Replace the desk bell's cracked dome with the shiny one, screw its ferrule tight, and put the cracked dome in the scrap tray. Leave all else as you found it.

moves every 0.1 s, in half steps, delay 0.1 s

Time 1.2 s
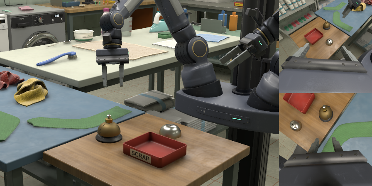C517 R479615621504593463400506505046e511524703 L568584594421561493500511599110e675520640

R497518398530496505500 L502498502
R497520402532496505500
R497524408532496505500
R497526418530496505500
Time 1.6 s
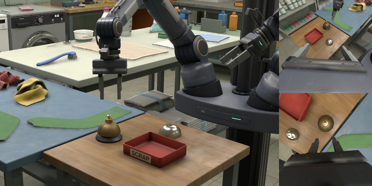C517 R477619599502599486400503502046e504535675 L568584594421561493500511599110e675520640

R498522438524496505500
R499514462516498505500
R499506482510498502500
hold
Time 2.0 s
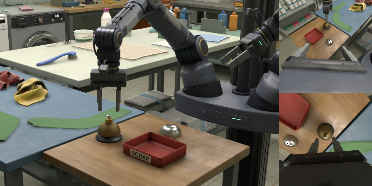C517 R477623589500600500400500500046e505544660 L568584594421561493500511599110e675520640

hold
hold
hold
hold
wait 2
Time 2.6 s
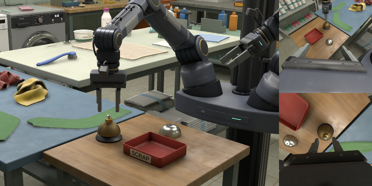C517 R477623589500600500400500500046e505544659 L568584594421561493500511599110e675520640

hold
hold
R502498504
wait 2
R500500502500500500495
R502510502
R502524502
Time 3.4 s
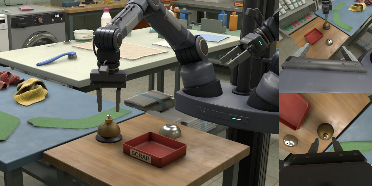C517 R477623589500600500400500500046e505544660 L568584594421561493500511599110e675520640

R502532502e490512498
R502532502e488514498
R502526502
R500520502
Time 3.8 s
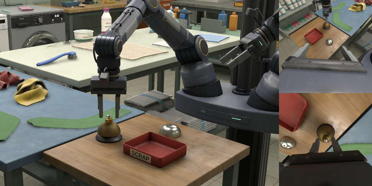C517 R477630589500600500400500500041e503547659 L568584594421561493500511599110e675520640

hold
hold
hold
R502498500498500500472
hold
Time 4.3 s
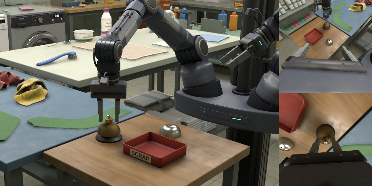C517 R477632590500600500400500500041e503547659 L568584594421561493500511599110e675520640

hold
hold
hold
hold
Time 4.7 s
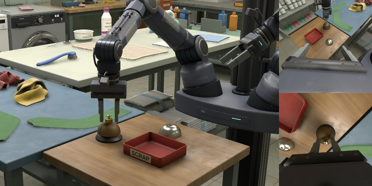C517 R477632589500600500400500500024e503547659 L568584594421561493500511599110e675520640

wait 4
R502504502
R502512502
R502518502500494502500
R502518502502484500500
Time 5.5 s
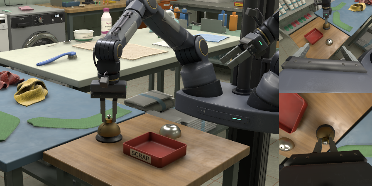C517 R477632589500600499400500500023e503547659 L568584594421561493500511599110e675520640

R502516502502470500500
R502512502502460498500
R502512502500450500500
R502510502500444500500
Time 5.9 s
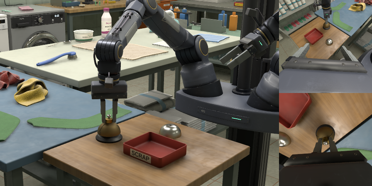C517 R477632589500600500403500477023e502548659 L568584594421561493500511599110e675520640

R502510502500452498500
R502510502500474498500
hold
hold
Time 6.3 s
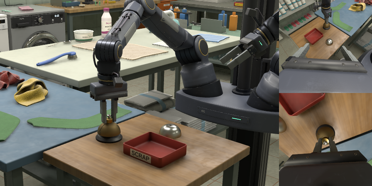C517 R477632589500600500412500453023e501548660 L568584594421561493500511599110e675520640

R502504502500456500500
R502508502500410500500
R502508502500392500500
R502506502500390500500
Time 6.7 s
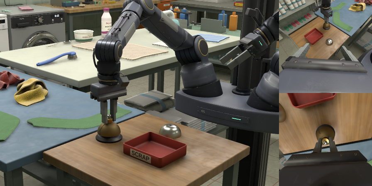C517 R477632589500600500438500422023e499550661 L568584594421561493500511599110e675520640

R502506502500386500500e478520507
R502506502500390500500
R502506502500390500500
R502506502502390500500
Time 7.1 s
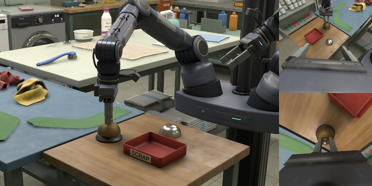C517 R477632589500600500504500400023e496552662 L568584594421561493500511599110e675520640

R502506502502390500500e482522505
R502506502500390500500
R502506502500388500500
R502506502500386500500
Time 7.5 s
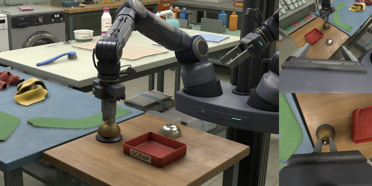C517 R477632589500600500574500432023e493555664 L568584594421561493500511599110e675520640

R502506502502390500500
R502506502502388500500e484522503
R502506502500388500500
R502506502500388500500
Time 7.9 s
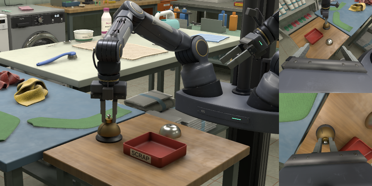C517 R477632589500600500600500507023e491558665 L568584594421561493500511599110e675520640

R502506504500388500500
R502506504500390500500e486522504
R502506504502390500500
R502506504500392500500
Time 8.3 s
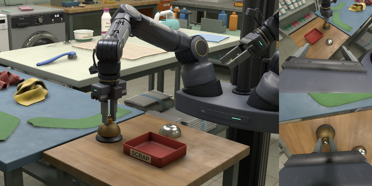C517 R477632589500600500556500583023e488562666 L568584594421561493500511599110e675520640

R502506504500390500500
R502506504502390500500e488522502
R502504504502390500500
R502504504502390498500
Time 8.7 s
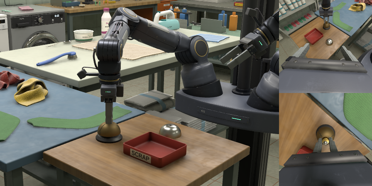C517 R477632589499600500479500598023e486565667 L568584594421561493500511599110e675520640

R502502504500390498500
R502502502500396500510e492520502
R502500502500434500500
R502500502500472500500
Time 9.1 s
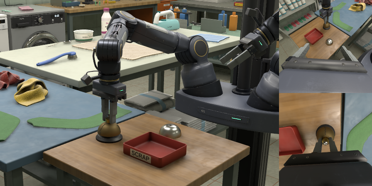C517 R477632589500600500419500558026e484568667 L568584594421561493500511599110e675521640

R500500502
R500500502500508500500
R500498502500546500500
R500498502500588500500
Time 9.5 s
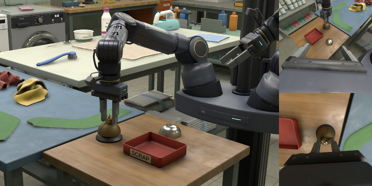C517 R477633589500600500419500559033e485567667 L568584594421561493500511599110e675521640

R500498502500608500500e506488496
R502498500500612500500
R502498500500612500500
R502498502500614500500e508488496
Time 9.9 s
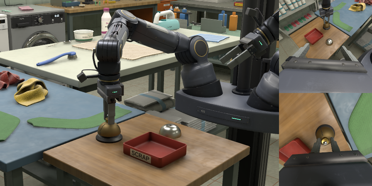C517 R477633589500600500483500599033e486564666 L568584594421561493500511599110e675520640

R500498502500614500500
R500498502500612500500
R502498500500612500500e508488496
R502498502500614500500
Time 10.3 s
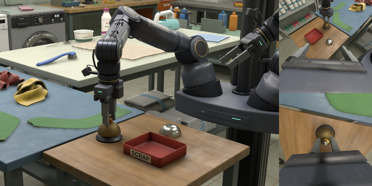C517 R477632589500600500562500579033e488561666 L568584594421561493500511599110e675520640

R502500502500614500500
R500498502500614502500
R500498502500612500500e510490494
R502498500500612500500
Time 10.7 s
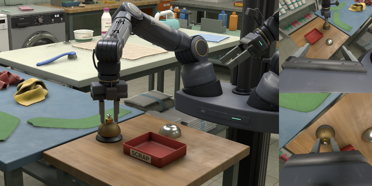C517 R477632589500600500600500507033e491557665 L568584594421561493500511599110e675520640

R500498502500612500500
R502498500500614500500
R502500502500612500500e510490494
R500498502500612500500
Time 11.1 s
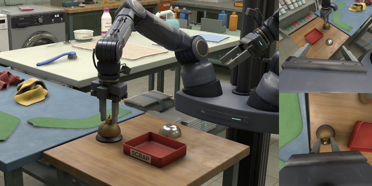C517 R477633589500600500572500431033e494555663 L568584594421561493500511599110e675520640

R500498502500610500500
R502498500500614500500
R502498500500614500500
R500498502500612500500e512490494
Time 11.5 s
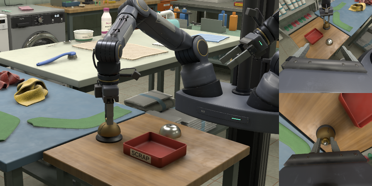C517 R477633589500600500498500400033e497551662 L568584594421561493500511599110e675520640

R500498502500612500500
R502500502500614500500
R502498500500610502500
R500498502500610502500e516490493
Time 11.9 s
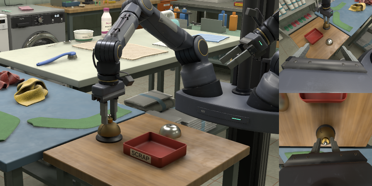C517 R477633589501600500425500434033e501549660 L568584594421561493500511599110e675520640

R500498502500612500500
R500498502500608500500 L500498502
R502498500500566500500
R502498502
